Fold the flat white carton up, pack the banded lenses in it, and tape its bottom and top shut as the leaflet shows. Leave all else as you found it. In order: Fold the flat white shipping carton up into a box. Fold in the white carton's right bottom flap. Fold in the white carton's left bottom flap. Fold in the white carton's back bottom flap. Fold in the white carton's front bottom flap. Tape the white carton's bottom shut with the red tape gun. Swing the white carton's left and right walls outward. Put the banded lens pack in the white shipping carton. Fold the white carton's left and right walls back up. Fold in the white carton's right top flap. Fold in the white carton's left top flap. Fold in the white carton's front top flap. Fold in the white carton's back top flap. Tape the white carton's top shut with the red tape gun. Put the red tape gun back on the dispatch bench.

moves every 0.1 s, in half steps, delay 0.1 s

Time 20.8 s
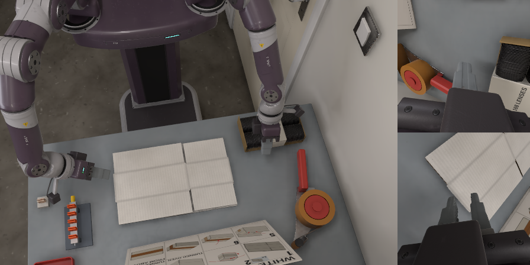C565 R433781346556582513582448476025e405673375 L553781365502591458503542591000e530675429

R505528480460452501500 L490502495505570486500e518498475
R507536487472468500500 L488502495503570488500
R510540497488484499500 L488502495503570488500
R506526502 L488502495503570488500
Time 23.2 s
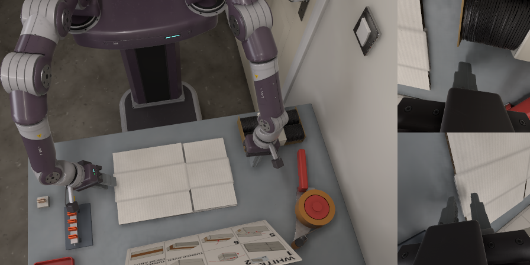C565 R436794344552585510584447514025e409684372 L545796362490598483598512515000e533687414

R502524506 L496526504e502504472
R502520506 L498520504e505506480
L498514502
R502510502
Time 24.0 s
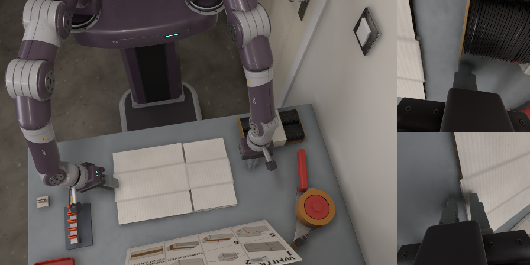C565 R436799344552585509584447514023e409688371 L544800363496598483599506516000e532687410

R527500508500500498500
R535500510502500494500 L498500502
R537498508503500486500
R538496505503500480500
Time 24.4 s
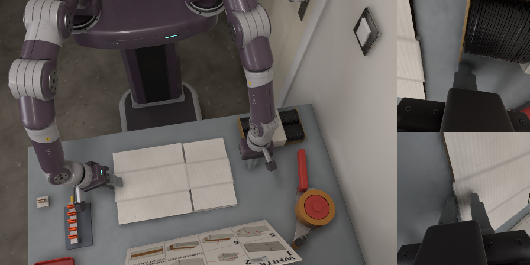C565 R440798345553584509583446514025e412687371 L544800363496599483599506516000e532687410

R537494508504500474500
R533494508504500470500
R524498504504500470500
R516500503504500472500
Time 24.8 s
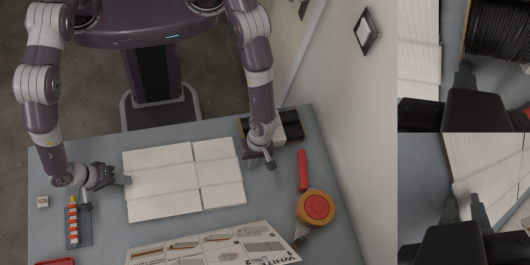C565 R448798346566574511573433512025e411692371 L544800363496599483599507516000e532687410

R510502503503500482500
hold
hold
R504502504 L492502501
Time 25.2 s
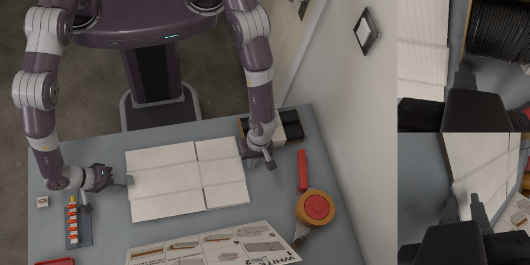C565 R449797346575565512564424511024e409698371 L544800363496598483599507516000e532687410

R500502502 L482502499
L480504499
L486504499
R504502502 L490504499
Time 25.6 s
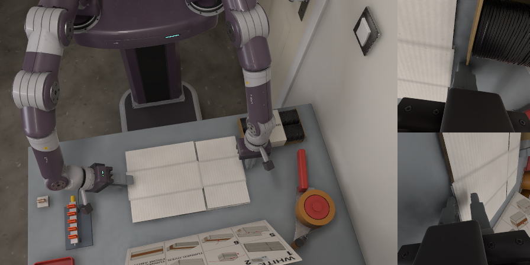C565 R449797347575565513564424511024e408698371 L542800363496599483599506516000e531686410

R508500501
R512492503
R512482503
R510472503
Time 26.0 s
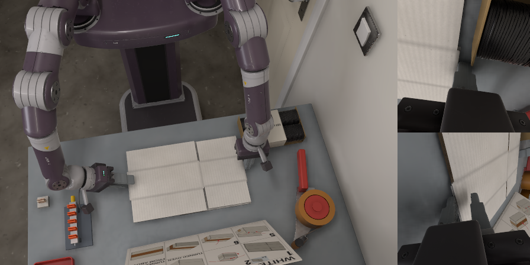C565 R450797347575565513564424511025e409698371 L541800363497599484599506516000e530686409

R510468505
R512462505500498502500
R514458505500498504500 L494502498
R510452503500498506500 L484500497499500508500
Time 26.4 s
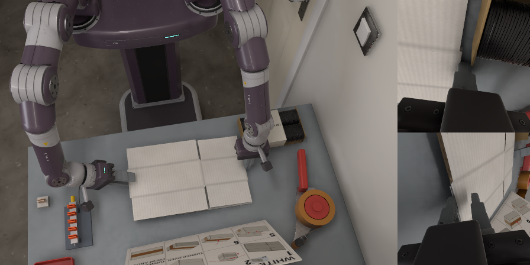C565 R451791347574566512565425511026e411690371 L541800363497599484599506516000e530686409

R502446504501498508500 L470498494497502516500
R500444504499498508500 L457498493495504520500
R502444504499498510500 L453496493495504520500
R510446505499498512500 L454498495495504522500
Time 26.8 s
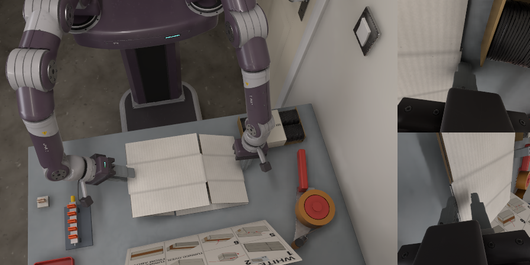C565 R452780347570571511570429512025e413678373 L537800362489598483598514515000e530687410

R518450507499500512500 L453498493496504524500
R527458508501498508500 L454498495494506532500
R531468510500498504500 L450498495493506539500
R535482510 L447496493491508543500
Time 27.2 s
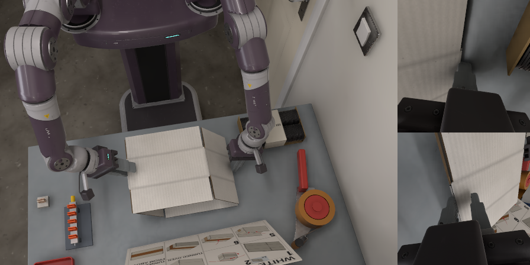C565 R454769347563577510576436513025e417666377 L529800360472594481595530512000e531690411

R539496511 L445498492491508545500
R543510511 L449498493493508543500
R543524513 L456498495493508539500
R535530512 L468498498496506524500
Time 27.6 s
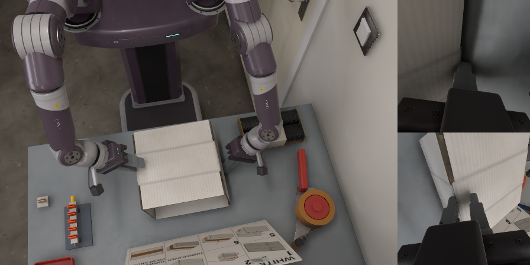C565 R462764348563577510576436514022e422661379 L522799359447581477583556506000e535698411

R525534508 L482496499
R512510499 L516472501
R504508504 L553446511500500500500
R518510507 L581436517500500496500
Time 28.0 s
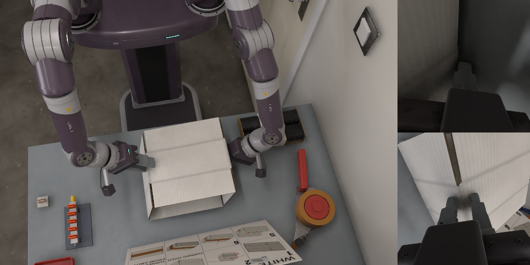C565 R467767349564576511575435513026e425664379 L520797359438575478577564503000e537700412

R539516509 L596442520501498492500e536460524
R549524513 L600450519503498488500e536468524
R551528513 L598458520503498488500
R545528511 L577466515503500490500
